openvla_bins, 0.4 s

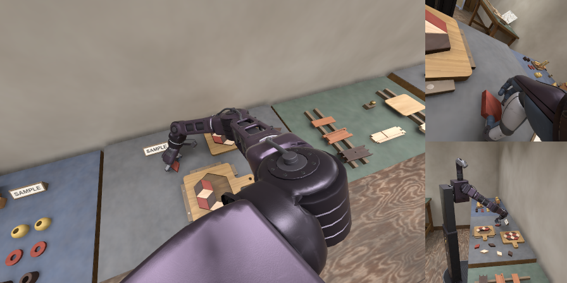R -182 113 735, 0 54 84, -57 69 -44, 28, tips 13 11 91, 13 68 91, 5 36 62, -8 34 55, -18 33 50. Base. Head -40 57. Camera 703, 0 -54 -84

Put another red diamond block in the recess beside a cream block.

127 130 131 128 128 128 60 129 131 128 129 123 128 128 128 128 128 128 128 128 128 128 128 128 128 128 128
